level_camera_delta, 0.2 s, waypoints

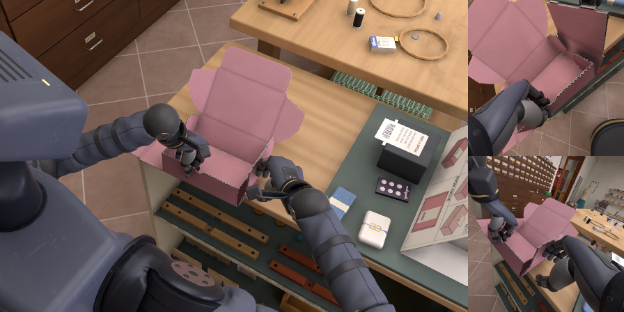R 84 893 625, -33 91 26, 6 -25 97, 40, tips 15 20 124, 21 74 125, 4 75 125, -13 75 121, -27 77 109. L -81 950 702, -15 97 -19, -60 -24 -77, 0, tips 15 -39 124, 21 -52 126, 4 -51 125, -13 -48 120, -27 -48 109. Base. Camera 1800, 2 78 62, 100 -3 0

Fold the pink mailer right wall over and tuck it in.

R500500520502470487499t500499499i499501500m500500500r500500500l500500500 L500500501500500500500t503460477i497526487m500506496r500502499l500500500 B500500500
